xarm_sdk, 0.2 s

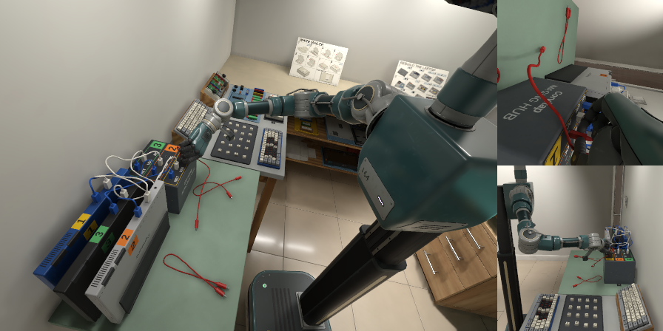R 568 -269 165, 81 14 -58, -16 99 1, 1, tips 15 35 106, 18 55 109, 7 45 63, -10 43 56, -22 42 51. Base. Camera 440 329 716, -14 -72 -68, -99 4 16
arm.set_servo_cartesian([568.2, -268.9, 165.1, 178.6, 54.9, -172.1])
arm.set_gripper_position(6)
arm.move_thumb(15.3, 34.7, 106.1)
arm.move_index(18.4, 55.4, 109.1)
arm.move_middle(6.6, 45.4, 62.7)
arm.move_ring(-10.5, 42.9, 56.1)
arm.move_little(-21.7, 41.6, 51.1)
base.move(0.0, 0.0, 0.0)

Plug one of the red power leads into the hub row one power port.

arm.set_servo_cartesian([567.0, -268.9, 157.9, 178.6, 54.7, -172.1])
arm.set_gripper_position(0)
arm.move_thumb(19.0, 48.9, 98.9)
arm.move_index(21.9, 40.9, 99.7)
arm.move_middle(6.6, 45.0, 63.1)
arm.move_ring(-10.7, 43.2, 56.2)
arm.move_little(-21.2, 40.9, 51.4)
